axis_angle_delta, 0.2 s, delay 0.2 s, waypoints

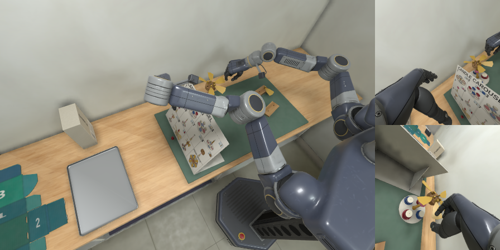R 637 -123 235, 21 -5 -98, 56 83 7, 8, tips 15 31 124, 15 63 125, 6 43 74, -10 41 65, -21 39 59. L 601 290 418, 2 -23 -97, -93 35 -10, 96, tips 15 12 123, 21 -106 124, 4 -106 125, -13 -107 122, -28 -104 102. Base. Camera 198 537 981, 39 -33 -86, -60 -80 4

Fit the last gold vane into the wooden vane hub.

right position: -2.3 -8.7 -2.9; rotation: -0.19 -0.16 0.97 10.1; gripper: 0.8; thumb: 0.0 0.0 0.0; index: 0.0 0.1 0.1; middle: 0.0 0.0 -0.1; ring: 0.0 0.0 0.0; little: 0.0 0.0 0.1
left position: 0.0 0.0 0.0; rotation: 0.09 0.90 0.42 0.3
base: 0.0 0.0 0.0
